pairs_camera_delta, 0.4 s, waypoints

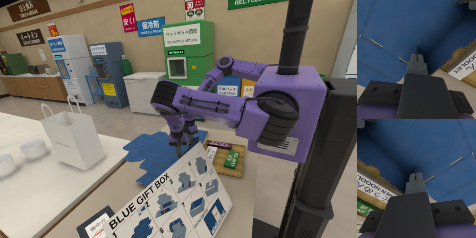R 75 141 1028, 8 90 42, -49 -33 80, 2. L 4 196 925, 9 90 43, 100 -6 -7, 2. Base. Camera 637, -9 -90 -43

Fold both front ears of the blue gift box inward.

R: position x=+8 y=+5 z=-10 rotation rx=-1.0 ry=-11.5 rz=-5.9 grip=-2 | L: position x=+14 y=+1 z=-2 rotation rx=+1.1 ry=+11.7 rz=+5.5 grip=-2 | base forward=+0 left=+0 turn_left=+0.0
